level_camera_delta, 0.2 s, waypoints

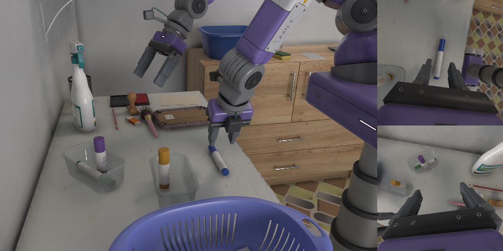R -102 262 879, -49 79 -37, -60 0 80, 94. L 87 380 751, -9 90 43, 98 0 21, 42. Camera 463, 1 42 91, 100 -1 0

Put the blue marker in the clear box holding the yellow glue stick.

R500500500500500500500 L499501502500500500500
